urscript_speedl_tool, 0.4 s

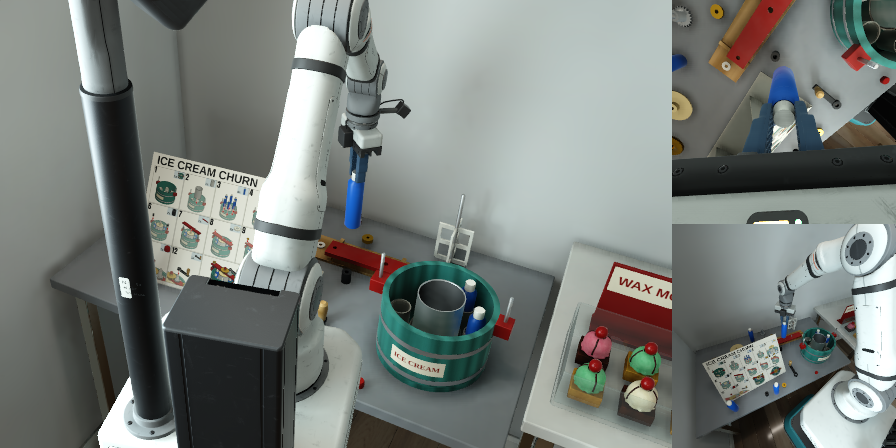R 93 785 1248, 0 100 0, 36 0 -93, 21. Base. Camera 1852, 4 59 80, 100 -6 0

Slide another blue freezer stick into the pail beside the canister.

speedl(in_tool([0.051, 0.188, -0.129, 0.00, 0.00, 0.49]), a=5)
rq_move(218)
set_base([0.000, 0.000, 0.000])
